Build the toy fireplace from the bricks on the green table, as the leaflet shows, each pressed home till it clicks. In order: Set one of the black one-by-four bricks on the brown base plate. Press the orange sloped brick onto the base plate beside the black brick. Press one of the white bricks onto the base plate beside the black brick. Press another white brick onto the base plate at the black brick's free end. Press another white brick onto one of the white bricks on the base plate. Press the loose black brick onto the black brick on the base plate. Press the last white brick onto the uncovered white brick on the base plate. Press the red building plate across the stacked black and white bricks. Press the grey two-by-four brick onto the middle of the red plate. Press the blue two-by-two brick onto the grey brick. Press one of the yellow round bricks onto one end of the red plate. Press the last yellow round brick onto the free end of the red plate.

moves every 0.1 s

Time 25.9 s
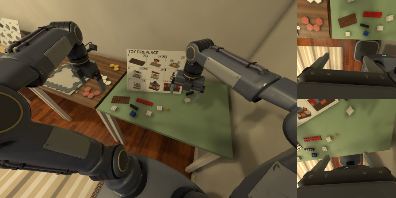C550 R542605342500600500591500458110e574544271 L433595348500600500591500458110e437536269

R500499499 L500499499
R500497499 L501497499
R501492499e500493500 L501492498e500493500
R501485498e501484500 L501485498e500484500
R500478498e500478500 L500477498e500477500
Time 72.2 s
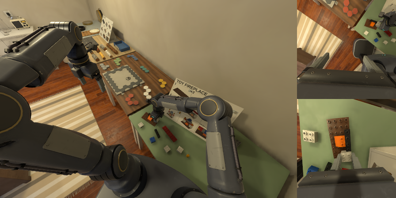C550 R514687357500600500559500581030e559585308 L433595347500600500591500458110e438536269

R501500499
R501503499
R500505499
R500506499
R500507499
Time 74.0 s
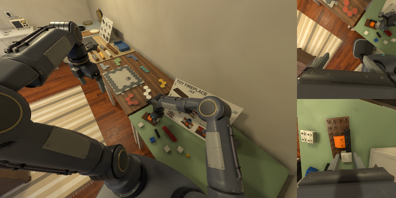C550 R514689357499600500559500581042e559587309 L433595347500600500591500458110e438536269

R502479495500501500512e506488495
R505473481500503500500e512477489
R509476465500505500500
R512483454500507500500
R514489450500508500500
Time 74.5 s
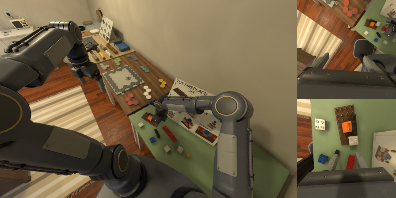C550 R518678342499600501565500576054e565573302 L433595347500600500591500458110e437536269

R514493448500508500500
R514494448500508500500
R514495447499509500500
R514496447499509500500
R514500449499508500500
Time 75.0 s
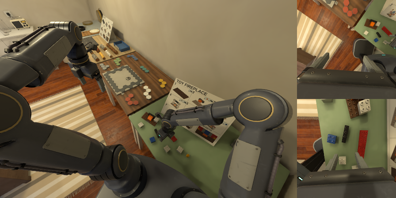C550 R525675316499600501576500565054e569558290 L433595348500600500591500458110e437536269

R513504453500507500500
R508510468500506500500
R504513482
R502509493
R501503498
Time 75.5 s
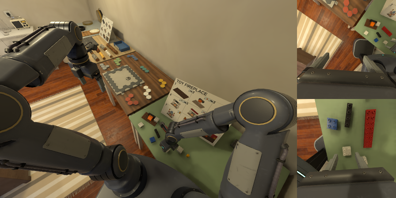C550 R529680305500600501580500559054e566554287 L433595348500600500591500458110e437536269

hold
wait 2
R500499499500501500500
R501505499
R501515500500499500500e495511512
R501523500
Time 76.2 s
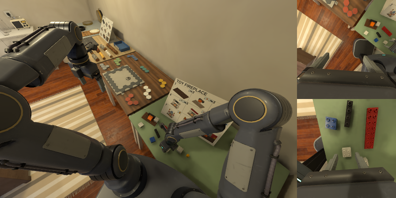C550 R529684305500600500580500560054e565556289 L433595348500600500591500458110e437536269

R501523500
R501517499500500500460
R501508499500500500460
R500502499501500500460
hold
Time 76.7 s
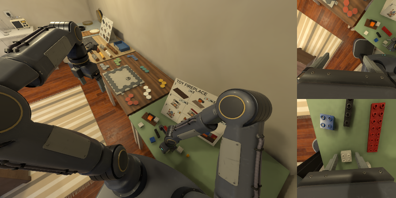C550 R529690305500600500580500560054e560561294 L433595348500600500591500458110e437536269

R500500499500500500500
R501499499500500500460
R501499499500500500469
hold
hold
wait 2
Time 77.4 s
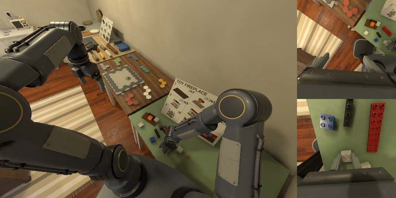C550 R529690305500600500580500560030e560561294 L433595348500600500591500458110e437536269

R500490499
R499480502
R492475516500498500500
R484478530500496500500
R479484541500495500500
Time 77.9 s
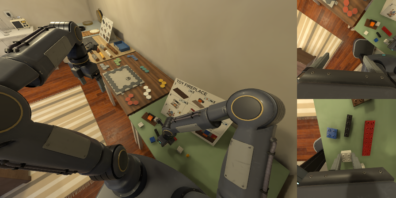C550 R524681314500600500578500563030e565559291 L433595348500600500591500458110e437536269

R477490544500495500500
R476493547500494500500
R476494547501494500500
R476494547501494501500
R476494547501494501500
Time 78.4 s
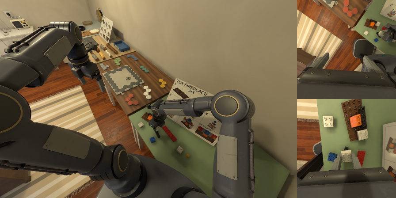C550 R513678336500600500572500570030e562569300 L433595348500600500591500458110e437536269

R476495546501494500500
R476495546501494500500
R476495546501494500500
R477496546501494500500
R478501544501494500500
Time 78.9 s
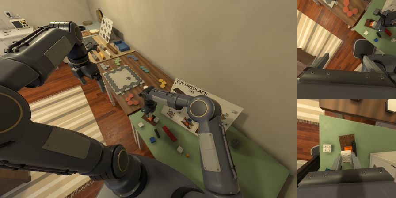C550 R499676362500600500563500578030e549584308 L433595347500600500591500458110e438536269

R481508539501495500500
R487513526501497500500
R494515512501498500500
R499509503
hold
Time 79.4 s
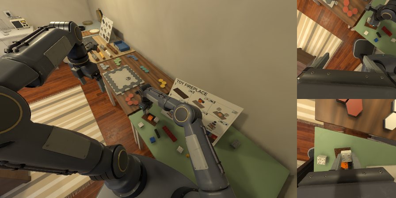C550 R494682371500600500559500581030e539599311 L433595347500600500591500458110e438536269

R500499500
hold
hold
R501500498
R502502498
R502505498
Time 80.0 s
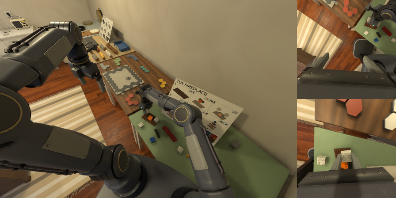C550 R494682371500600500559500581030e539599311 L433595347500600500591500458110e438536269

R501508498
R501509498
R501508498
R501506499
R501504499
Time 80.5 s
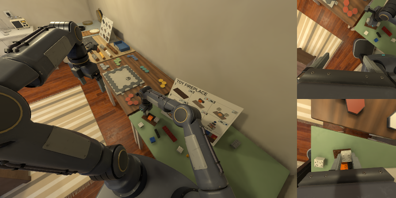C550 R495686371500600500559500581030e539601311 L433595347500600500591500458110e438536269

R501504499
R501506498
R501507499
R501507499
hold
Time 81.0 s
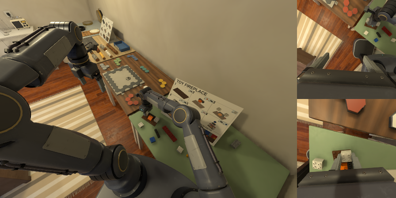C550 R495689371500600500559500581030e538603312 L433595348500600500591500458110e438536269

hold
R501502499
R501500498500500500512
hold
hold
hold
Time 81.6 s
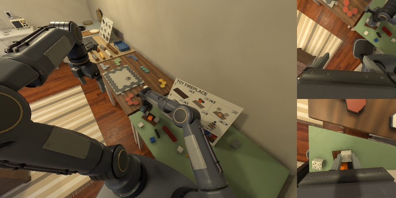C550 R495689371500600500559500581030e539602311 L433595347500600500591500458110e438536269

hold
R500499499
hold
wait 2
R501490499e504498500
R500481497500500500512
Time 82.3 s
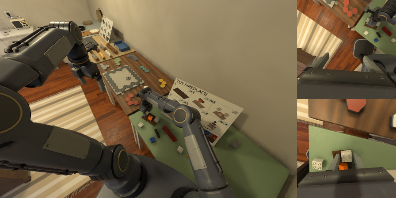C550 R495688371500600500559500581042e539602311 L433595347500600500591500458110e438536269

R495474487500503500500
R489473474500507500500
R485477463500511500500
R483484457500513500500
R482494456500513500500
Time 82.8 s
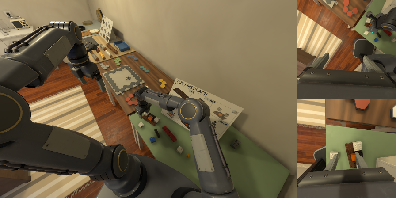C550 R489676358500600500569500572054e541586308 L433594347500600500591500458110e438536269

R484501460500512500500
R489507473500509500500
R495511487500505500500
R499509496
hold
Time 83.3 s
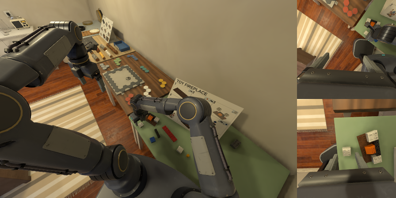C550 R484680346500600501578499562054e539582305 L433594348500600500591500458110e438536269

hold
hold
R501509499
R501519499500501501500
R502524498
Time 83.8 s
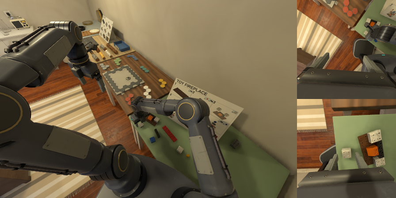C550 R485685346499600500579500562054e538584306 L433594347500600500591500458110e438536269

R502521498500500500460
R501512498500500500460
R500505499500500500460
hold
R501500499500500500460
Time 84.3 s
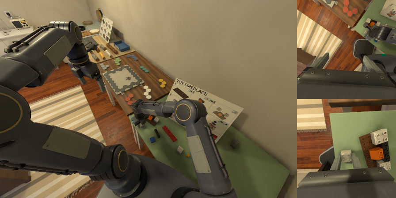C550 R485690346500600500579500562031e538587307 L433594347500600500591500458110e438536269

R500499499500500500468
hold
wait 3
R501491499
R502482502501499500500
R506477513501496500500e509496501
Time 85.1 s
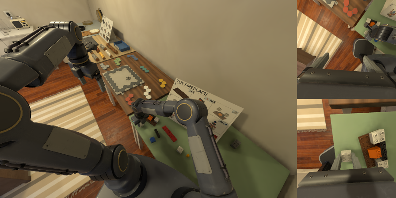C550 R485687347500600500578500562030e538585307 L433594347500600500591500458110e438536269

R511477525500492500500
R516479535500489500500
R517482538500488500500
R517486538500487500500
R515491534500489500500
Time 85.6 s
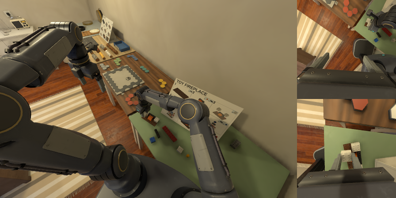C550 R492677364499600500566501575030e542591309 L433595347500600500591500458110e438536269

R511499524501492500500
R506506512501495500500
hold
R501501500
R500499499
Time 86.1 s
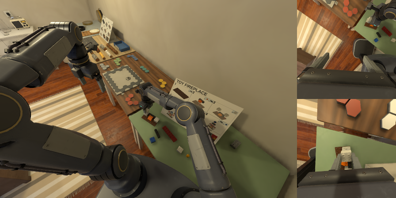C550 R495678371499600500559500581030e541597311 L433595347500600500591500458110e438536269

hold
R500501499
R501505498
R501510498
R501510498
R501507499
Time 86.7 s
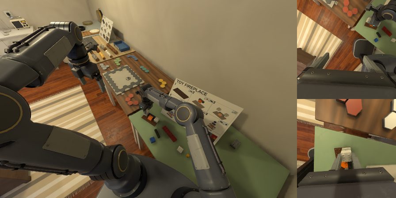C550 R495681371499600500559500581030e540598311 L433595347500600500591500458110e438536269

R501504499
R501505499
R501506499
R501507499
R501507499
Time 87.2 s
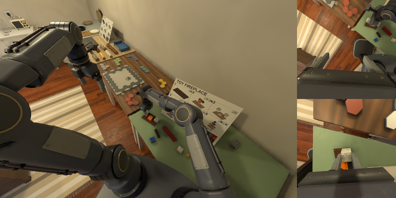C550 R495684371499600500559500581030e540600312 L433595348500600500591500458110e438536269

hold
hold
R501502499
R501500499500500500513
hold
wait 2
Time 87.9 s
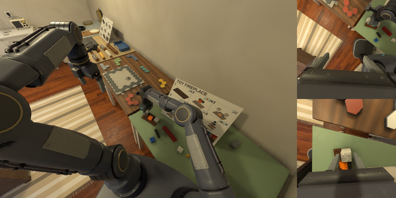C550 R495684371499600500559500581043e540600311 L433595347500600500591500458110e438536269

hold
hold
R501487498
R503477495500501500495
R516473485500505500500
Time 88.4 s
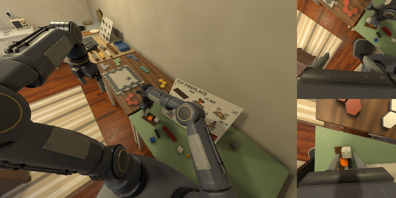C550 R496679370499600500560500580043e541597311 L433595347500600500591500458110e438536269

R531480473500510500500
R540487463500514500500e546457487
R537495456500515500500e541462484
R527498450500515500500
R518499445499516500500
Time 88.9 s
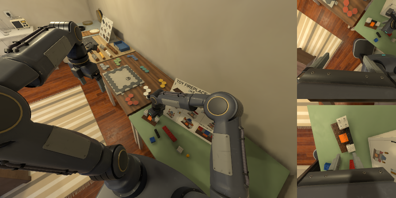C550 R512674350499600501578500563038e560575304 L433595347500600500591500458110e437536269

R509503444499515500500
R505508447499514500500
R501513464499511500500
R501515480499507500500
R500511492500503500500
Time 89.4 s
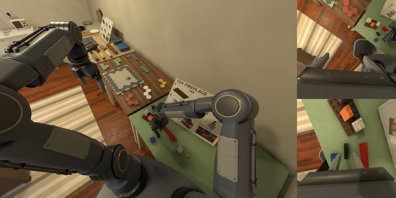C550 R515680331500600500589500546038e561566298 L433595348500600500591500458110e438536269

hold
R500500499500500500500
hold
hold
hold
hold
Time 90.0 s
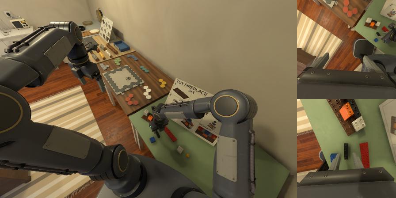C550 R514680331500600500589500546038e560566298 L433595348500600500591500458110e437536269

R500509498500504500500
R500520498500507500500
R500525498
R500521499500502500462
R501513499
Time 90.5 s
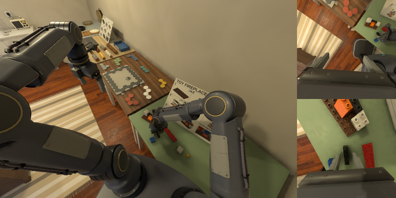C550 R514690331500600500592500540038e557571301 L433595348500600500591500458110e438536269

hold
R500500499
hold
hold
hold
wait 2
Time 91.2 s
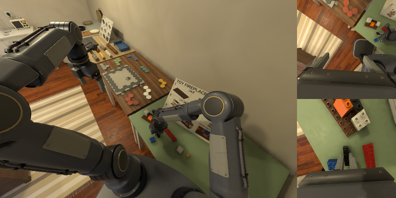C550 R514690331500600500592500540014e556572302 L433595347500600500591500458110e438536269

R500490500
R500481503501499500500
R497478515501494500500
R494480527500488500500
R492482536499484500500e506516510
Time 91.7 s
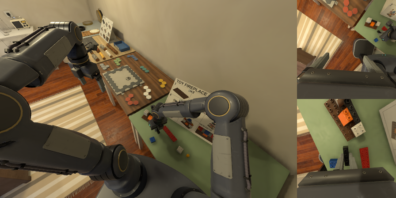C550 R513682337500600500588500548014e558571301 L433595348500600500591500458110e438536269

R492484538500483500500e503519511
R492486539501482500500
R491487538501482500500
R491489538501483500500
R491492536500484500500
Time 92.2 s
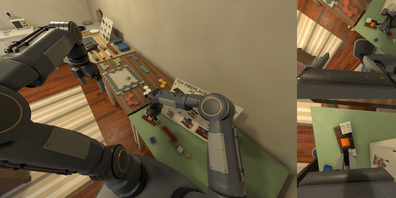C550 R508675357500600500569500572014e557581307 L433595347500600500591500458110e438536269

R493500528500487500500
R496506515501492500500
R499506506
R501501501501499500500
hold
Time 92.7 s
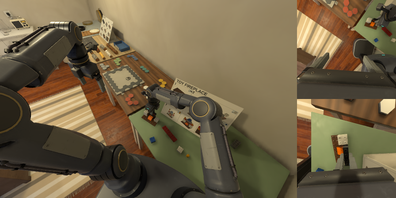C550 R506677365500600500559500581014e553588309 L433595347500600500591500458110e438536269

R500499499
hold
R500500499
R501505499
R501510499
R500511499
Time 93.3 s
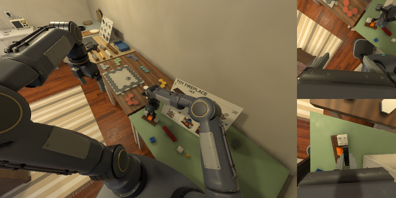C550 R506679365500600500559500581014e552589310 L433595347500600500591500458110e438536269

R500508499
R500506499
R500505499
R500505499
R500505499
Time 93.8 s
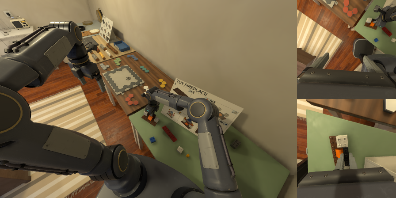C550 R506682365500600500559500581014e552591311 L433595347500600500591500458110e438536269

R500505499
R500507499
R500507499
hold
hold
R500502499
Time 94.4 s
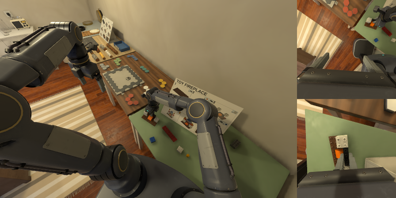C550 R506684366500600500559500581014e551592311 L433595348500600500591500458110e438536270

R501500499500500500513
hold
hold
R500500498
R500499498
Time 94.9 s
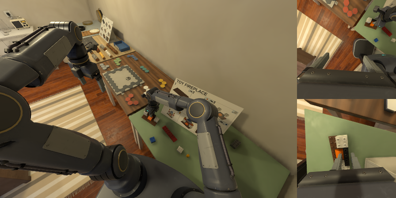C550 R506684366500600500559500581027e551592311 L433595347500600500591500458110e438536269

hold
hold
hold
R501489499
R502479496500500500527
R510475484
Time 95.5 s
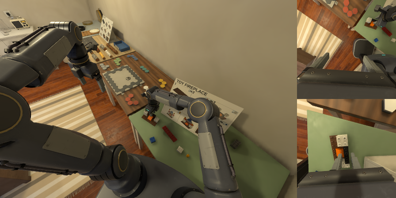C550 R506681365500600500559500581027e552589310 L433595347500600500591500458110e438536269

R520480469
R529487460500501500500e536466483
R531493456e536470482
R530497456500501501500
R530499455500502500500
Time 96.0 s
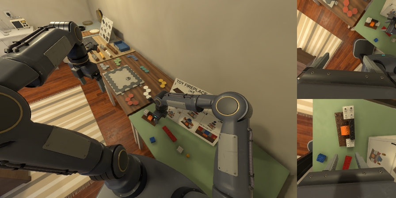C550 R519674347499600501560500580054e568573302 L433595347500600500591500458110e437536269

R531499454
R531499454
R531500455499501500500
R531500455499502500500
R531500456
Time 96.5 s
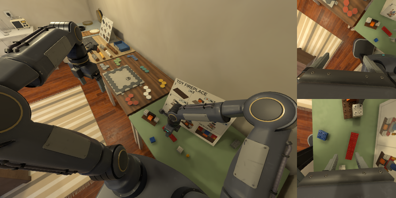C550 R535674324500600500562500578054e579561289 L433595348500600500591500458110e437536269

R531500455500501500500
R529504457500501500500e518488477
R526509462
R517513474499501500500
R509514486
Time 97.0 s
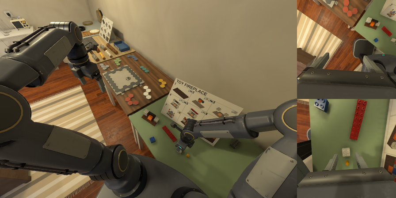C550 R548677306499600501563500577054e586555280 L433595348500600500591500458110e437536270

R503509495
hold
hold
hold
R500500499
R500506499
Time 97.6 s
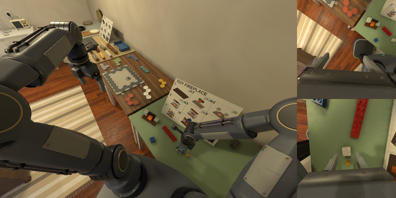C550 R549680304500600500564500577054e586556281 L433595348500600500591500458110e437536269

R501515498
R501522499500501500500
R501523499
R500518499501500500460
R500509498501500500460
